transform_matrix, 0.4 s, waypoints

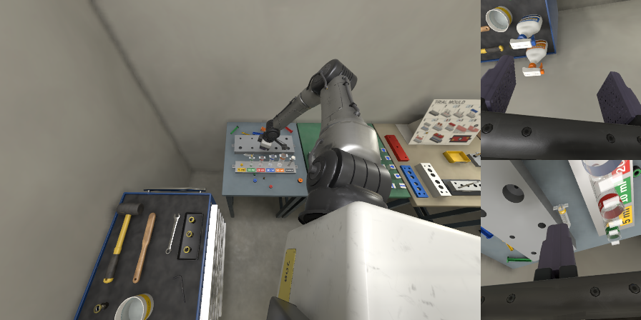R 231 -622 141, 17 0 -99, -4 100 -1, 0. L 337 487 673, 0 0 -100, 0 100 0, 94. Base. Head -71 60. Camera 182 -64 920, 16 -48 -86, -95 -32 0
right matrix: -0.985 -0.036 0.169 0.231 -0.037 0.999 -0.005 -0.622 -0.169 -0.011 -0.986 0.141; gripper: 0.000
left matrix: -1.000 0.000 0.000 0.337 0.000 1.000 0.000 0.487 0.000 0.000 -1.000 0.673; gripper: 0.094
base: 0.000 0.000 0.000
head: -1.241 1.040

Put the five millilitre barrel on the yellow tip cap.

right matrix: -0.950 -0.312 0.004 0.267 -0.312 0.950 -0.004 -0.634 -0.002 -0.005 -1.000 0.014
left matrix: -1.000 0.000 -0.001 0.338 0.000 1.000 0.000 0.487 0.001 0.000 -1.000 0.673
head: -1.239 1.040
